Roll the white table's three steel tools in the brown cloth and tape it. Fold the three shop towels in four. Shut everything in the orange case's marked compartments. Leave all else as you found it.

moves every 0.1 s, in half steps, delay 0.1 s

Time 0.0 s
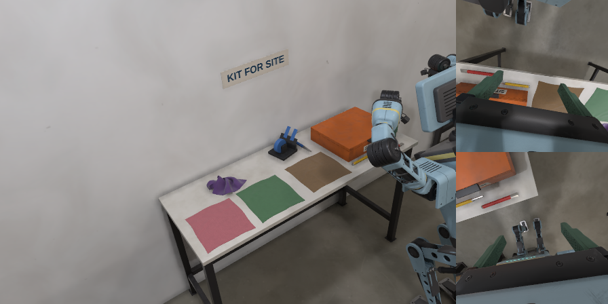C535 R728739650500600500590500544110e795721660 L653748594500600500411500454110e625711524

hold
L479494495502500500500
L448486486506498503500
L426482479508496503500
L420480478507496505500
L422480480505496505500
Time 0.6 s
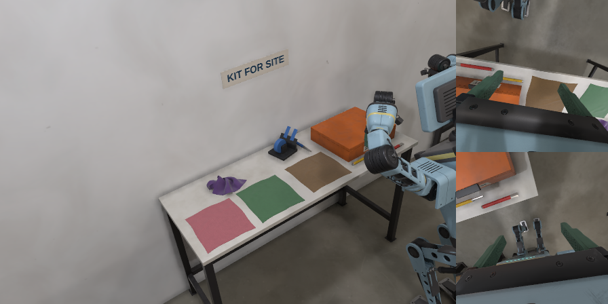C535 R728739650500600500590500544110e795721660 L640744590498600504412500453110e620718518

L422480480505496505500e492520471
L422480480507496505500e499514469
L422478480507498505500e505508470
L422478480507498505500e502508476
L422480480507496505500e499510480
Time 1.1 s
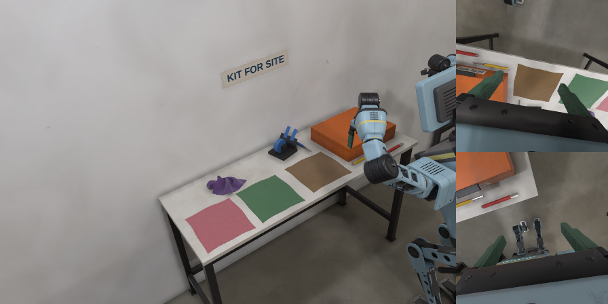C535 R728739650499600500590500544110e795721660 L619738585494599511413500450110e619722511

L424480480507496505500e505504483
L422480480507496505500e504504486
L422478480507498505500
L422480480507498505500
L422480478505496505500
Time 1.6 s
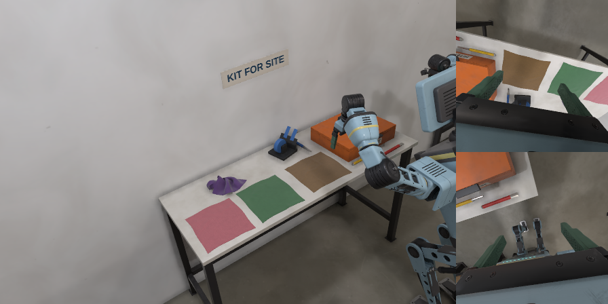C535 R728739650499600500590500544110e795721660 L598732579489598518415500448110e618724508

L422480480505496505500
L444484485506496503500
L475494494
hold
L500500500500500502500
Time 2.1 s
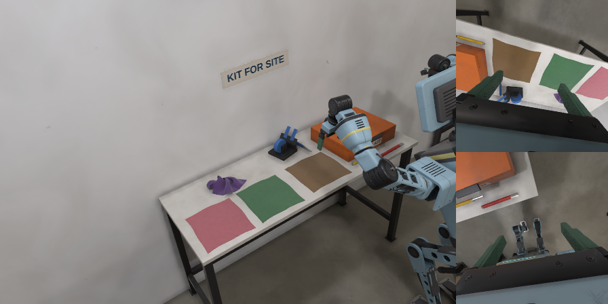C535 R728739650500600500590500544110e795721660 L586729576487597521416501446110e618725509

R500500500500500500495 L502500500500500502494
R494506499500508500500 L513508510500492498500
R486514500500520502493 L528522527501478496491
R482522501502526502500 L541530539503468494500
R480524501502528502495 L545532539503466494493
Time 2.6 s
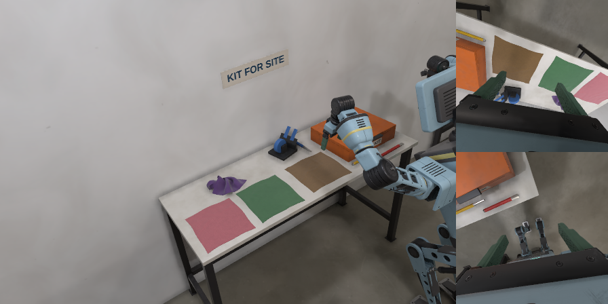C535 R726741650499600500593501535101e795721660 L590732579486597520422502437098e618725509

R480522499501528504500 L545532537503466492500
R480522499501528504495 L545532537503468492494
R480522501499530504500 L545532539503468492500
R480522501499530504495 L545532539503468492494
R480522501502528502500e489510506 L545534539503466492500
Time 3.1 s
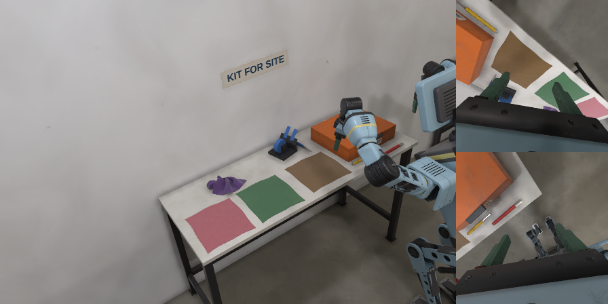C535 R720747650496600502600504506086e793721661 L603742591487597518448509415079e620721511

R480522499502528502496e484518514 L545532537503466492495
R480522499501528504500e484516512 L545532539503466492500
R480522499501528504495 L545532539503468492494
R482524501500528502500 L545534539503468492500
R480522501500528502495 L545534539503466492494
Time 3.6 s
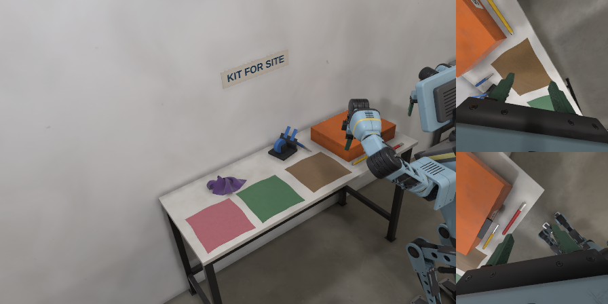C535 R715753650494600504598507480077e789724663 L615751601488598517478514403068e623715517

R480522501501528504500e487508504 L545532539503466492500
R480522501501528504495 L545532537503468492494e507484535
R480522499501530504500e485508506 L545532537503468494500e500490538
R480522499502530502496e482516509 L543534539503466494494e494496542
R482522499500528502500e482516509 L543534539503466492500e489504545
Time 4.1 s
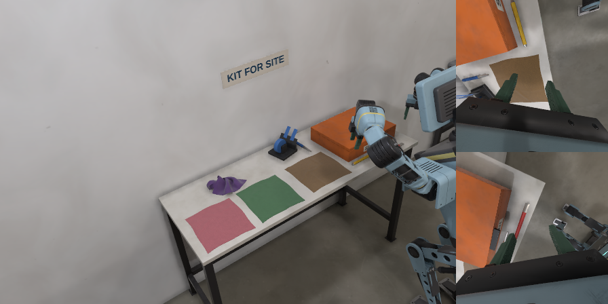C535 R710759650493599507588510454063e785727664 L627761612488598515510516402050e625711527

R480522501499528504495 L545532539503466492494e487508547
R480522501501528504500 L545532539503466492500e488510549
R480522501502528502495 L545532539503466492495e488510551
R482522501502528502500e484506502 L541536539503468492500e486514550
R480522501501528504496e481518507 L539540536503472494500e486518550
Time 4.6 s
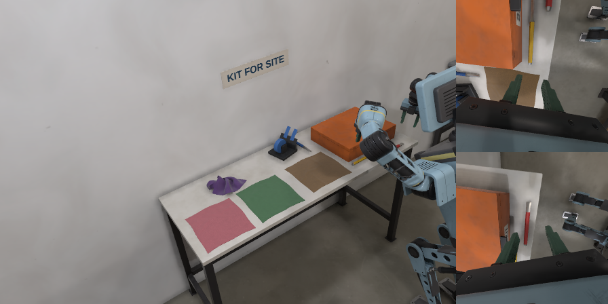C535 R705765650492599510575512435053e782728664 L638769622490599514538517409039e622712538

R482522499501528504500e481520507 L531548535503480496500e482526550
R482520499500526502497 L523556534503486496497e481528548
R484518500500524502500 L518562529502492498500e481532544
R486516500502520502500 L512560524e482534540
R490512500502516502500 L507548519e488524528
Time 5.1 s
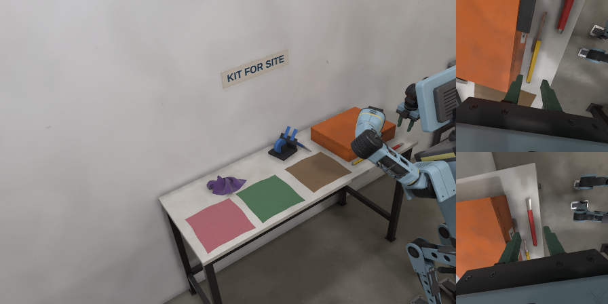C535 R700770650492599512556514419046e777730665 L645784630491599514551517416036e618719551

R492506501500510502500 L504530513
R496504499500506500500 L503516507
R500502500500502500500
hold
hold
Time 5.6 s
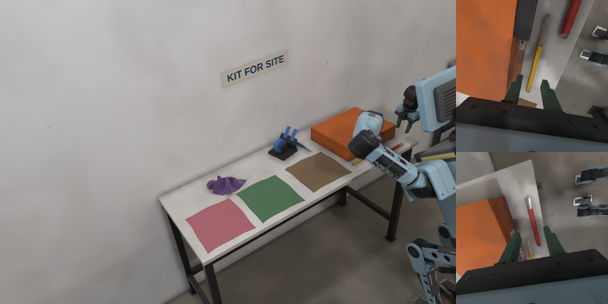C535 R699772650492599513551515415046e776730664 L646789633491599514551517416036e616722556

L500504500500500500497
L499520504
L501538508498502498497e489524519
L503548509e486530522
L501546508498502500500e486530522
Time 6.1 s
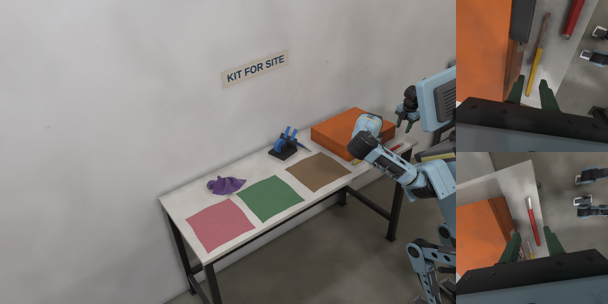C535 R699772650492599513551515415046e776730664 L646796634492599513551516415030e615726559

L501528504498502500500
hold
hold
hold
L500502502
L500506502
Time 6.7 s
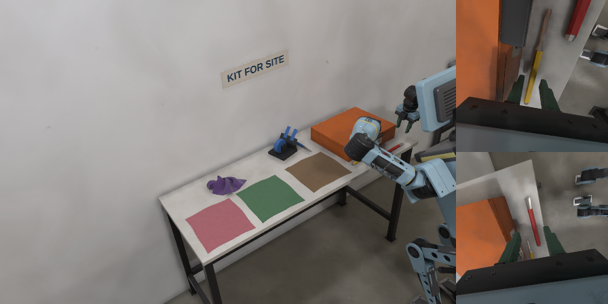C535 R699772650492599513551515415046e776730664 L646800634492599513550515415030e614728561

L500510500
L500512500
L500512502
L500512502
L500510500
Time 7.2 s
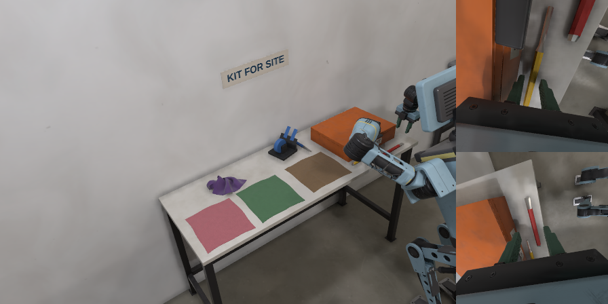C535 R699772650492599513551515415046e776730664 L646803635492599513550515415030e613729562

L500510500
L500510500
L500512500
L500500500
hold
hold
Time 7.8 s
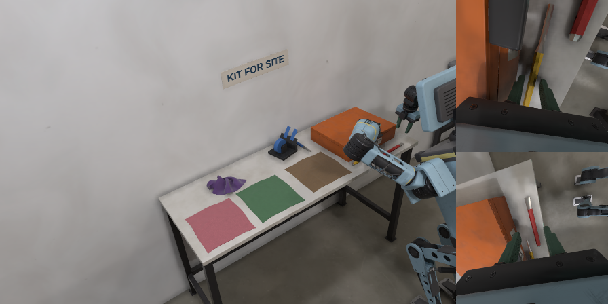C535 R699772650492599513551515415046e776730664 L646804635493599513550515415030e613730562

hold
hold
hold
L500500500500500500470
hold
hold
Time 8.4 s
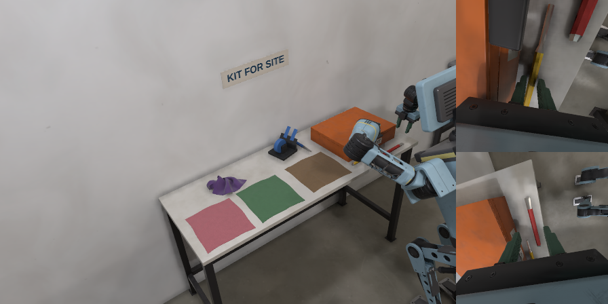C535 R699772650492599513551515415046e776730664 L646804635492599513550515415015e613729562

L500502500
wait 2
R498510500498500500497 L499484496
R494520501 L498468490
R490528500498500498500 L494458487
R486532498498498498496 L488460484498500500500
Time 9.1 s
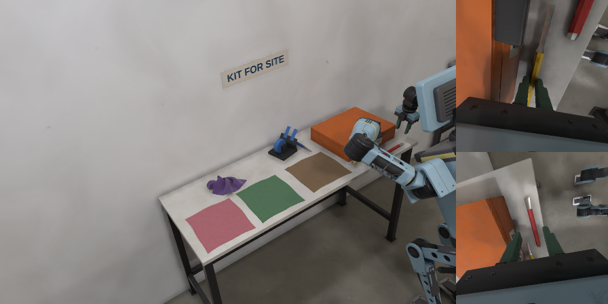C535 R698774650492599512551514415043e775731665 L646801634492599513550515415014e613728561

R480540497 L479464481496500497500
R474544496 L473468478495500495500
R472550496 L465470474493500495500
R472554496500500500497 L460472472490500497500
R478552497 L458474471490500497500
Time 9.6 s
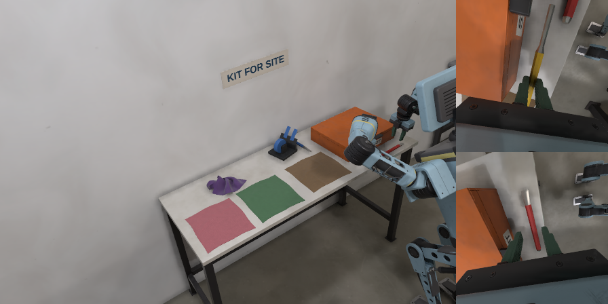C535 R692786649494599511552513415036e768738666 L639791628495600508550509414014e611728551

R484550498 L460476472491500495500
R490544500 L463476474493500495500e488514476
R494534501 L469480477492500497500
R498524500 L478486485494500497500
R500516500 L487490490
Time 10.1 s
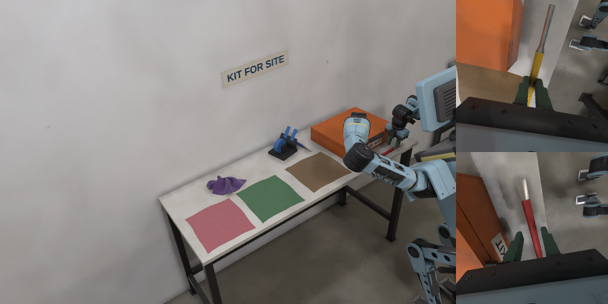C535 R688798649494599511552513415036e765743667 L629785621500600501550501413014e608731545

hold
hold
R500500500
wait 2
R500504500
R500508500e498496498
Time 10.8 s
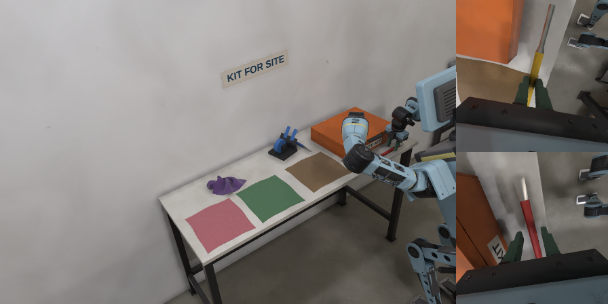C535 R688799649494599511552513415036e765744667 L628784620500600500550500414014e608731544

R500510500
R500510500
R500510500
R500510502
R500510502
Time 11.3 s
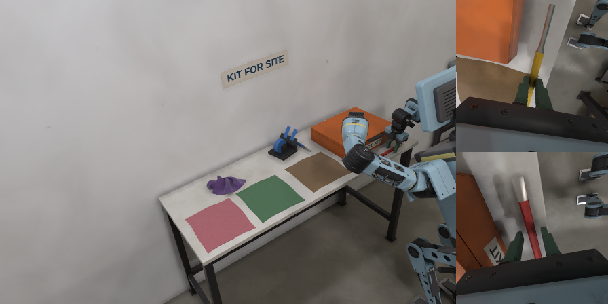C535 R688802649494599511552513415036e765744667 L628784620500600500550500414014e608731545

R500510500
R500512500
R500500500
hold
hold
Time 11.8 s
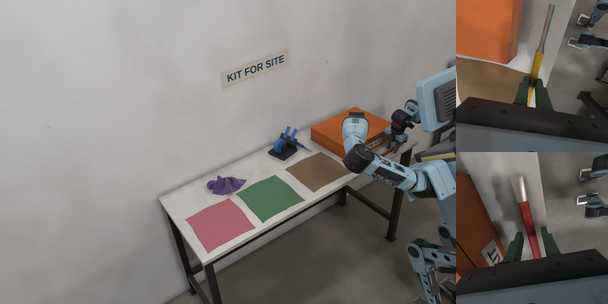C535 R688803649494599511552513415036e765745668 L628784620500600500550500414014e608731545

hold
hold
hold
R500500500500500500465
hold
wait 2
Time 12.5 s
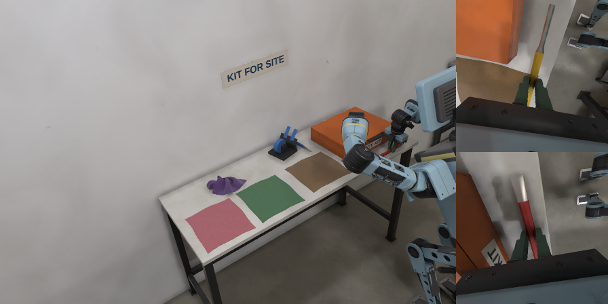C535 R688803649494599511552513415016e765745668 L628784620500600500550500414014e608731545

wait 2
R500484498
R503470496
R501458494500502500500
R503456494496502499500
R503452494492500497500
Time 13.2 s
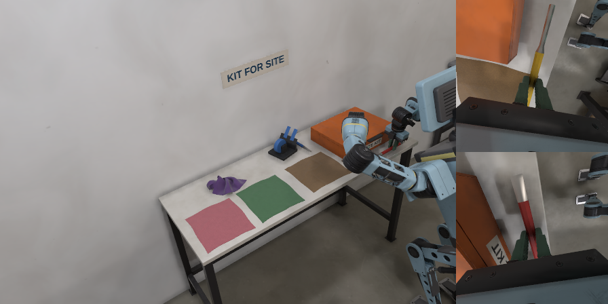C535 R688798649494599511551513415016e765743667 L628784620500600500550500414014e608731545

R503452494491500495500
R503454494489500494500
R503460496489500494500
R502470498493500495500
R500480498496500497500
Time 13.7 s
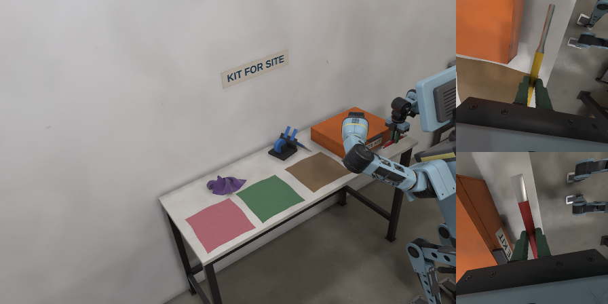C535 R689787647498600502552503414016e764739665 L628784620500600500550500414014e608731545

hold
R500498498
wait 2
R500498500
B500502500
B500505501
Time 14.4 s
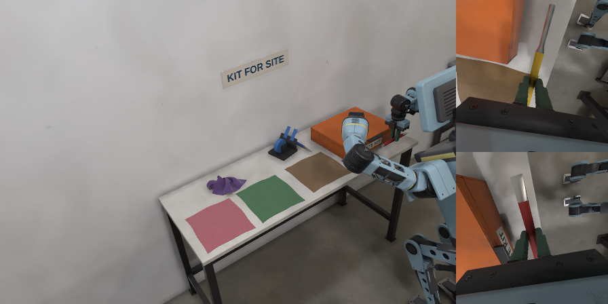C535 R689784647499600500552501414016e764739665 L628784620500600500550500414014e608731544

B500509501
B500514501
B500518501
B500521502
B500523503
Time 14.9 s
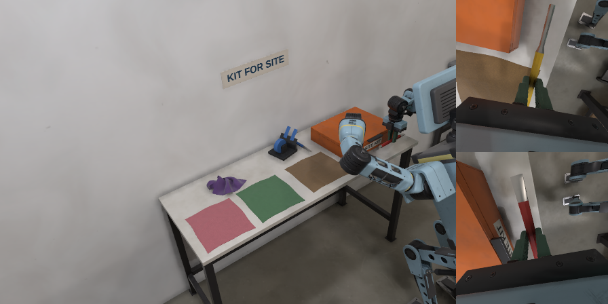C535 R684784644499600500552501414016e758739662 L623784617500600500550500414014e603731541

B500526503
B500530503
B500532503
B500534503
B500536503
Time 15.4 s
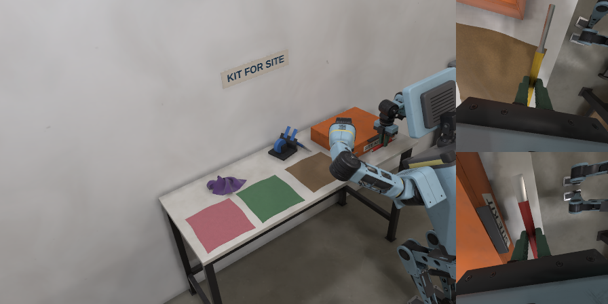C535 R668784636499600500553501415016e740739654 L607784608500600500552500414014e587731531

B500537503
B500538504
B500539504
B499539504
B499538504
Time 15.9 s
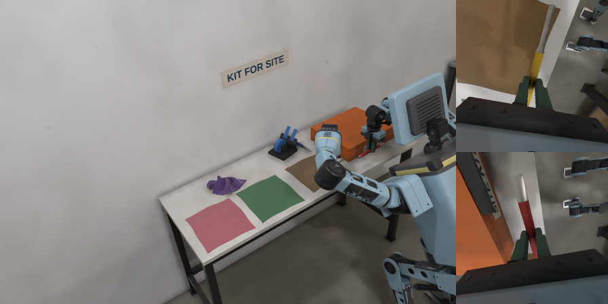C535 R650784627499600500554501416016e724739647 L590784598500600500553500415014e572731522

B500538504
B500538503
B500536503
B500534503
B500532504
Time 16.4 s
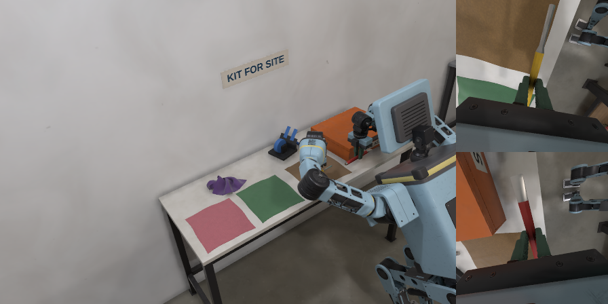C535 R631784616500600500555501416016e705739637 L571784587500600500554500416014e555731510

B500530503
B500527503
B500523502
B500520502
B500517502
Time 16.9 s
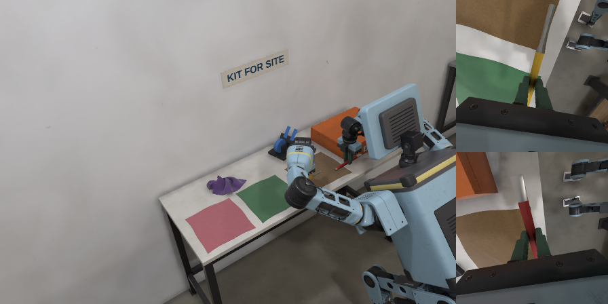C535 R616784607500600500556501417016e688739628 L556784577500600501555500416014e539731500

B500513501
B500510501
B500506500
B501503500
B507506500
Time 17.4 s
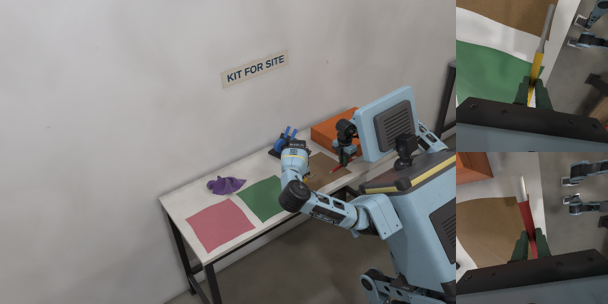C535 R610784604500600500556501417016e684739626 L551784574500600501555500416014e535731497

B517514500
B527522500
R494502501498500498500 B534528501
R498500502 B536530501
R500498500 B534528500
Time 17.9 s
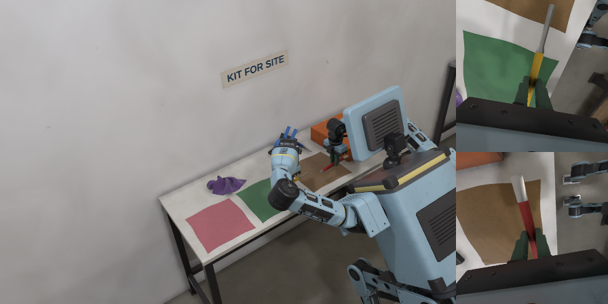C535 R596784610500600500556500417016e667739633 L536784579500600500555500417014e518731504

B528522500
B519515500
B508507500
hold
hold
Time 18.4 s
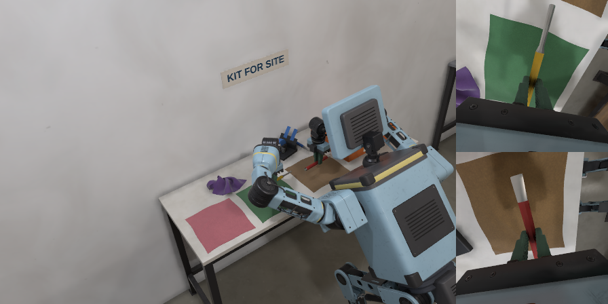C535 R582785615500600500556500417016e656739637 L523785585500600500555500417014e508731508

hold
hold
hold
hold
hold
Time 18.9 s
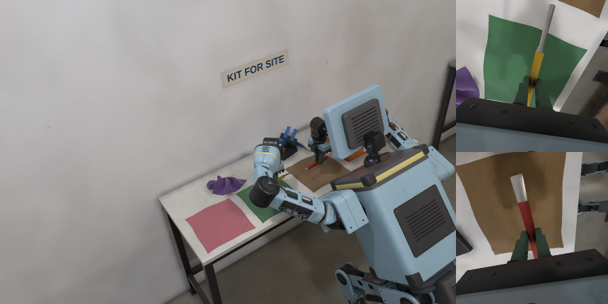C535 R583784614500600500556500417016e656739636 L524784584500600500555500417014e508731507

hold
R500520510500504500500
R499542522500508500500
R498552526500510500500
R499548520500508500500
R500542512500506500500
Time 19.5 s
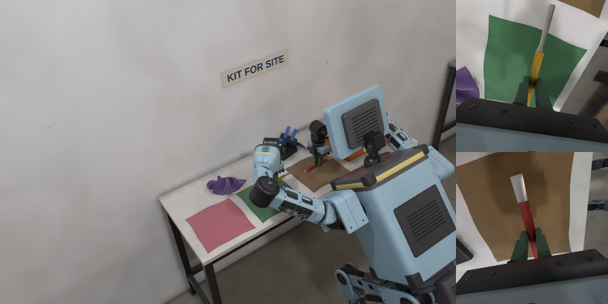C535 R583792618500600500552500415016e657743638 L524784584500600500555500417014e508731508

R501534508
R499524504
R500514500
R500506498
R500500500
